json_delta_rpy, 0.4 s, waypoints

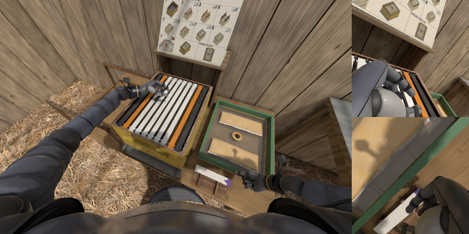R 263 -310 125, 36 81 -46, -5 -48 -88, 8, tips 15 30 124, 15 63 125, 6 43 74, -10 40 66, -21 39 60. L 619 50 343, -29 -91 -29, -93 35 -15, 6, tips 15 -31 125, 16 -62 125, 6 -43 74, -10 -40 66, -21 -39 60. Base. Head 0 54. Camera 123 0 808, 58 0 -81, 0 -100 0

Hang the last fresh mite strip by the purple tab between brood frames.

{"right": {"position": {"x": -41.8, "y": -23.2, "z": -83.0}, "rotation": {"roll": 3.3, "pitch": 6.7, "yaw": -3.7}, "thumb": {"thumb_x": -0.1, "thumb_y": 0.4, "thumb_z": 0.1}, "index": {"index_x": -0.1, "index_y": 0.1, "index_z": 0.0}, "middle": {"middle_x": -0.1, "middle_y": 0.1, "middle_z": 0.2}, "ring": {"ring_x": 0.0, "ring_y": 0.0, "ring_z": 0.1}, "little": {"little_x": 0.2, "little_y": 0.0, "little_z": 0.1}}, "left": {"position": {"x": 0.4, "y": 1.0, "z": -3.6}, "rotation": {"roll": -1.9, "pitch": 9.5, "yaw": 3.3}, "thumb": {"thumb_x": 0.1, "thumb_y": -0.1, "thumb_z": 0.0}, "index": {"index_x": -0.3, "index_y": 0.6, "index_z": 0.0}, "middle": {"middle_x": -0.1, "middle_y": 0.0, "middle_z": 0.1}, "ring": {"ring_x": 0.0, "ring_y": 0.0, "ring_z": 0.2}, "little": {"little_x": 0.4, "little_y": -0.2, "little_z": 0.1}}, "base": {"forward": -0.1, "left": 0.0, "turn_left": 0.0}}
